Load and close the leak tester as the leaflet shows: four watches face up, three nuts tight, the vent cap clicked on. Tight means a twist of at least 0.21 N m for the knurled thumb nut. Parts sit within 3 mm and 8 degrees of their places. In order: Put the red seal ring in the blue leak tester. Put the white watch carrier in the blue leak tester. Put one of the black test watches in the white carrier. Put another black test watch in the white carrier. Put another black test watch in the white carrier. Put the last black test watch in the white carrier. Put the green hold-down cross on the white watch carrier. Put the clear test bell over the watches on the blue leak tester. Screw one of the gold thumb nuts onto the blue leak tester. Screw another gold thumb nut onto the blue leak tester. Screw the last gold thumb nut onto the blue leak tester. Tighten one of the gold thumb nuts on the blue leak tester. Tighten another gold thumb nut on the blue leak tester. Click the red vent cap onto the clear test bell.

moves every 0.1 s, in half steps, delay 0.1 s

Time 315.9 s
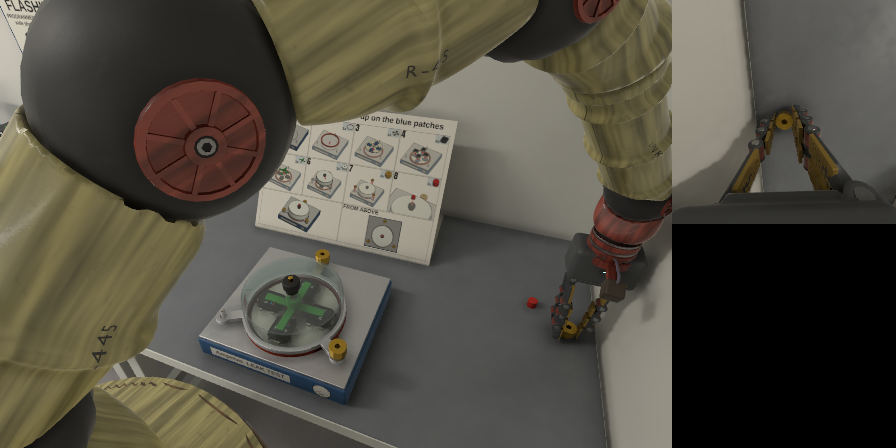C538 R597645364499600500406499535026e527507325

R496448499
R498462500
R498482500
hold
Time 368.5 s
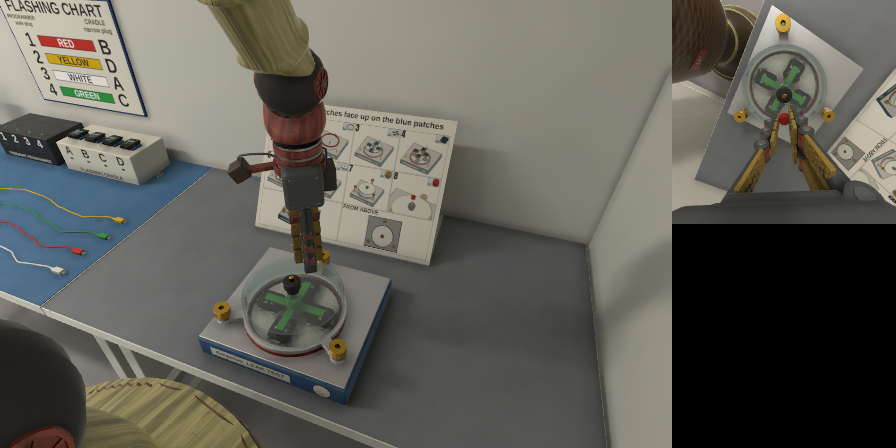C538 R484609371501600500484500599015e457459309

R479510495
hold
hold
hold
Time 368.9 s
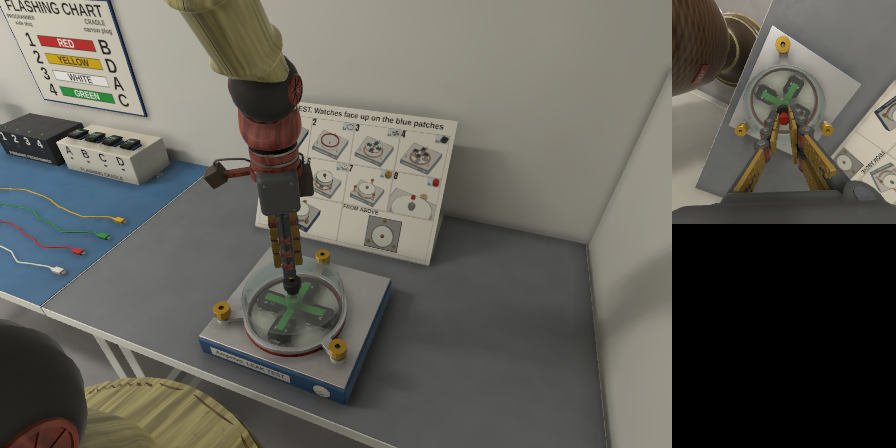C538 R478611371499600500484500599015e456459309

hold
hold
R501498496
R503498495
hold
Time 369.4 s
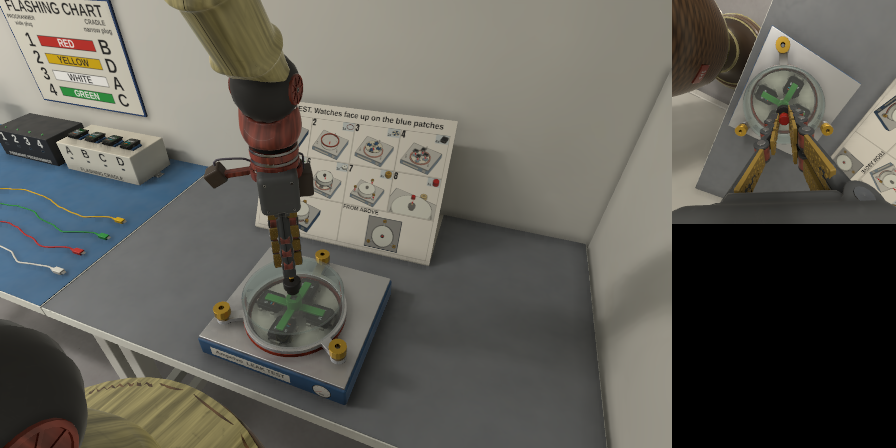C538 R478611371499600500484500599015e456459309

hold
hold
R499504496
R499512494
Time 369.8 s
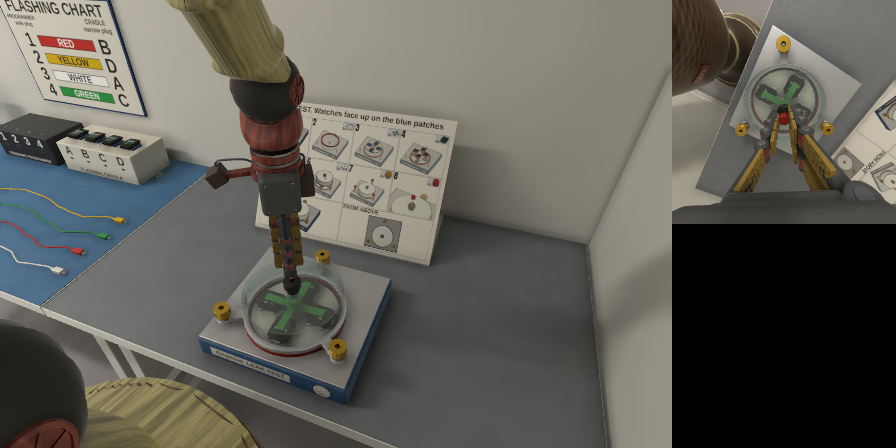C538 R478611370499600500484500599015e456459309

R499518494
R501516496
R502508498
R502506498
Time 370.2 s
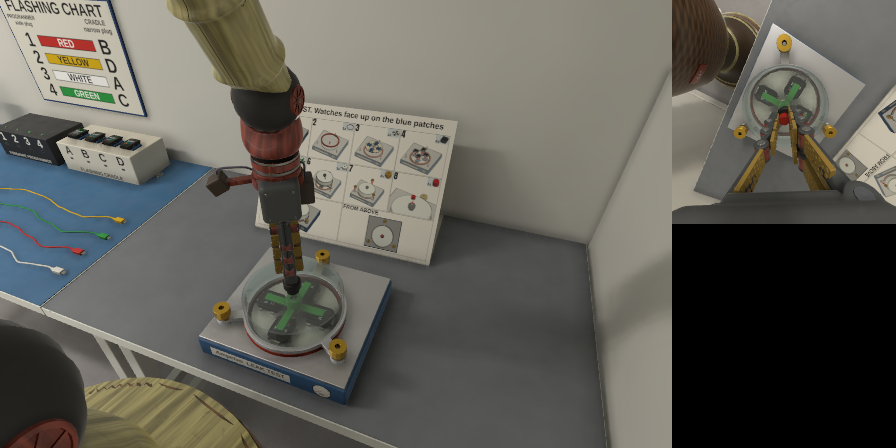C538 R478613370499600500484500599015e457460311

hold
hold
hold
R499500494
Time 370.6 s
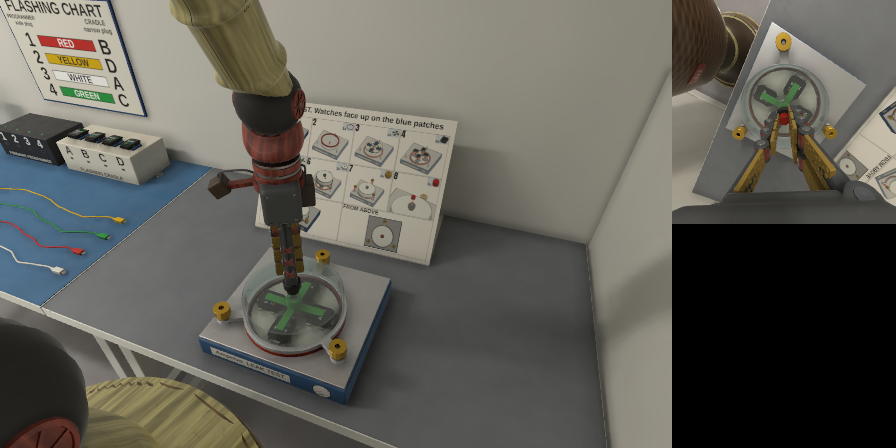C538 R478615370499600500484500599015e457461312

R501506494
R501508494
R501510496
hold
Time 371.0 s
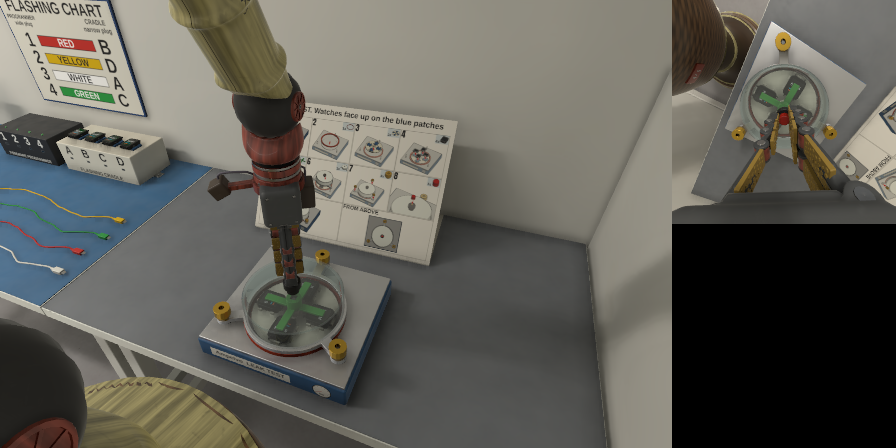C538 R478615370499600500484500599015e457461312

hold
R501502494
R501498492
R499494494
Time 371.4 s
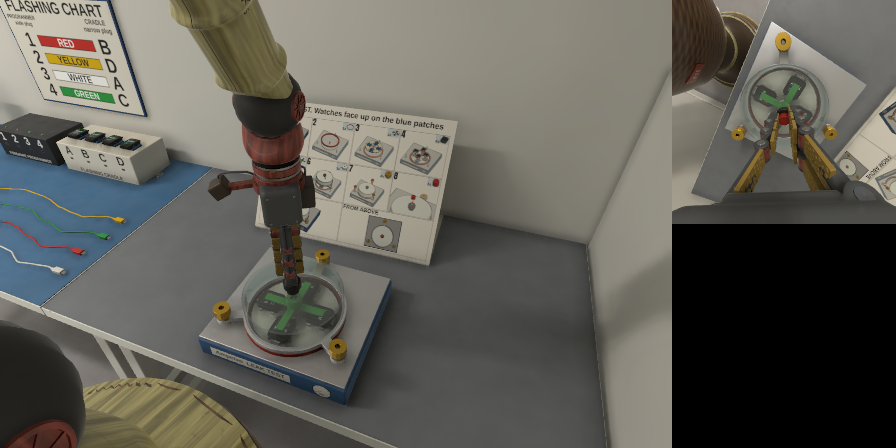C538 R478615370499600500484500599015e457461313

R499492494
hold
hold
R499498494
R499504494
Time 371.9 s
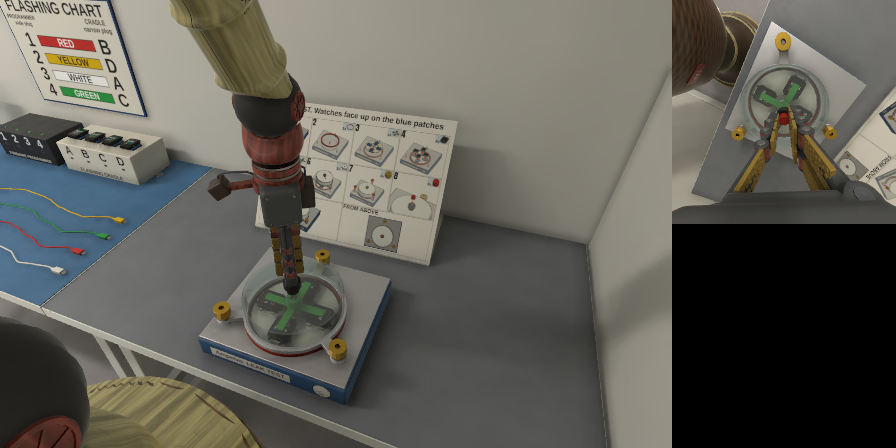C538 R478615371499600500484500599015e457461312

hold
R499506494500500500516
hold
hold
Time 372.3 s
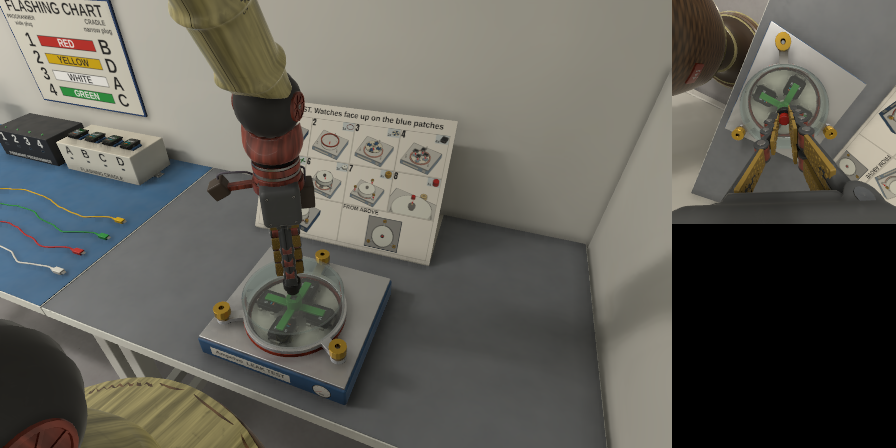C538 R478615370499600500484500599014e457461312

hold
R499502494
hold
hold
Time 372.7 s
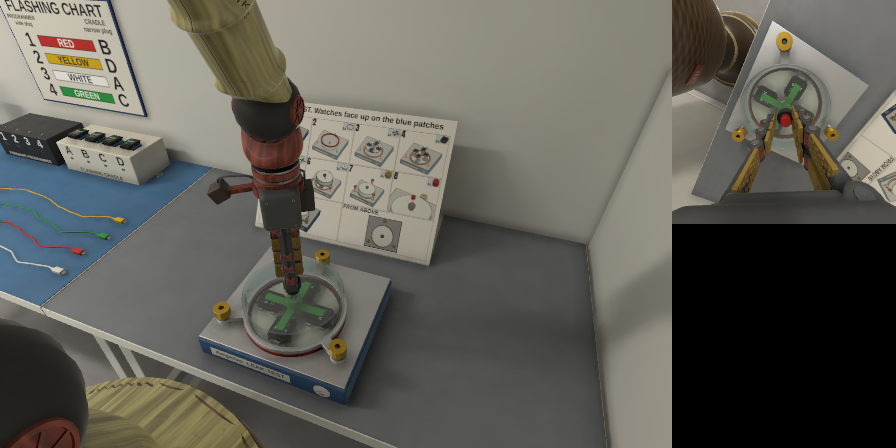C538 R478616370499600500484500599030e457462313

hold
R502492498
R501464496
R501434494500500500540
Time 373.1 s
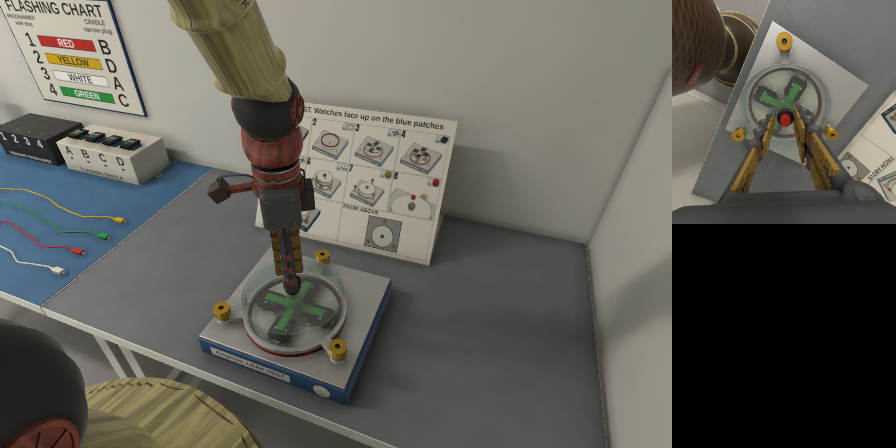C538 R478616370499600500484500599031e457461313

R499414490500500500540
R496412482500500500540
R495412480500500500540
R493418477498500500540
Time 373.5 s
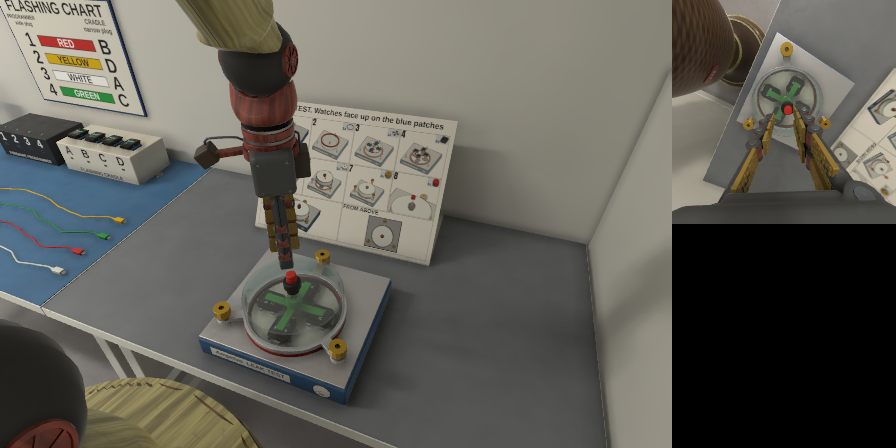C538 R477599368500600501484499599031e453456301

R490434475498500500540
R490450475498500500540
R493472481498500500533
hold
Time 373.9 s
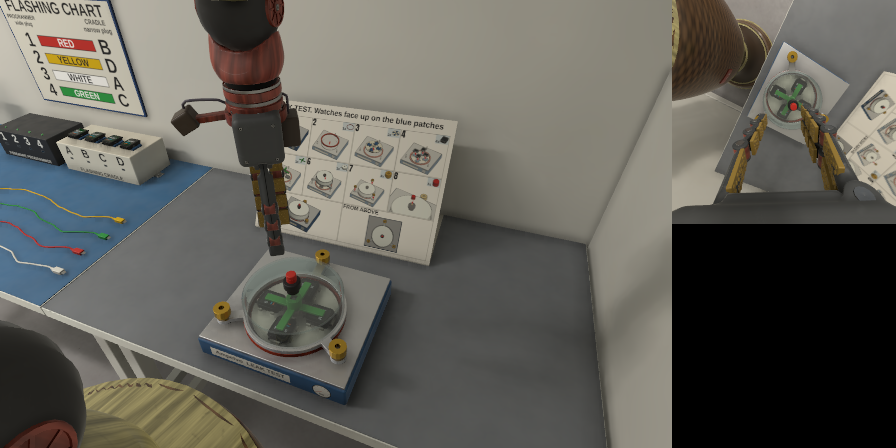C538 R475587364500600500483500599060e448452288

hold
hold
hold
hold
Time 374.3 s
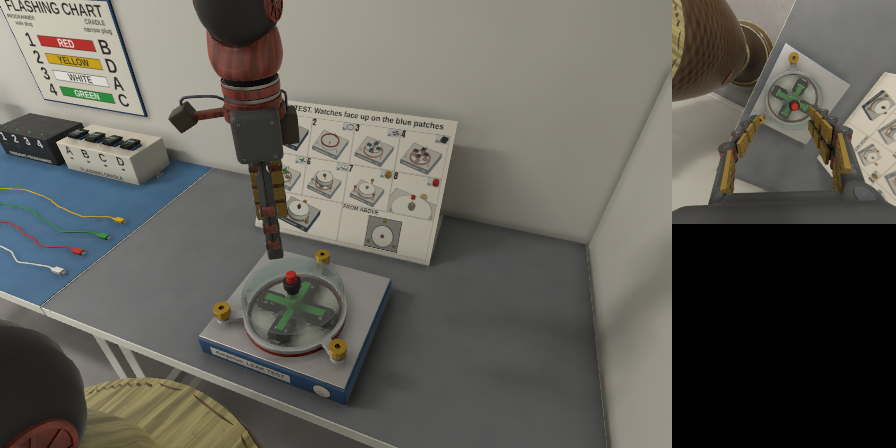C538 R475587363500600500483500599080e448452287

hold
hold
hold
hold
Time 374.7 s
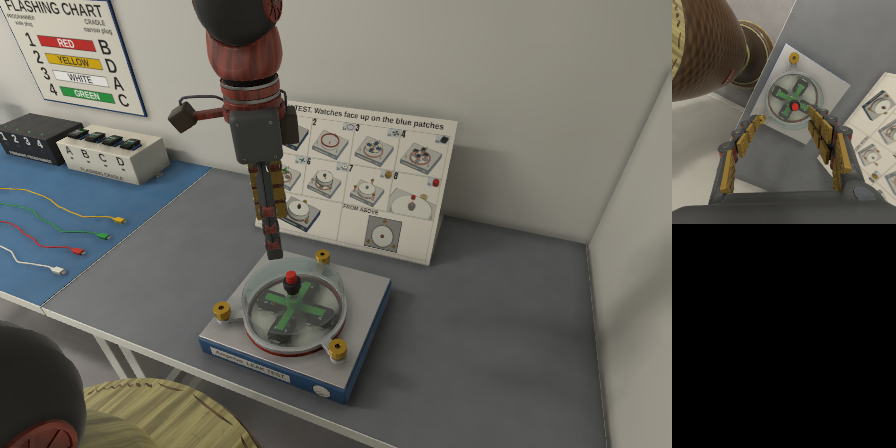C538 R475587363500600500484500599080e448452287

hold
hold
hold
hold
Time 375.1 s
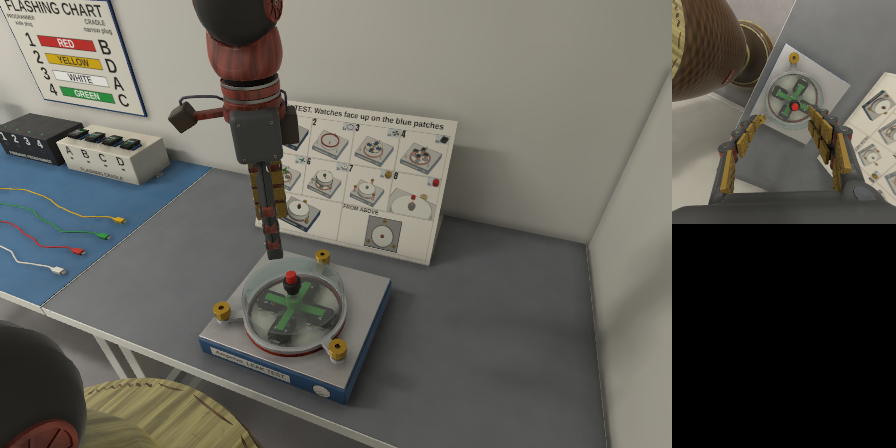C538 R475587363500600500484500599080e448452287

hold
hold
hold
hold
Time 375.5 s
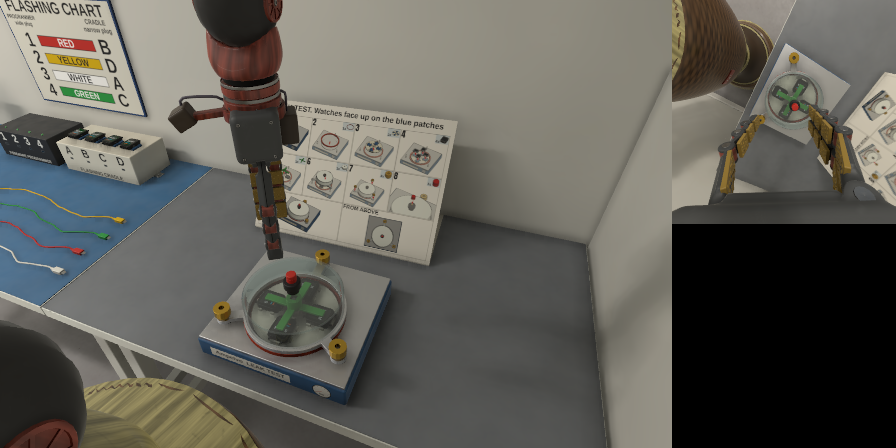C538 R475587363500600500484500599080e448452287

done
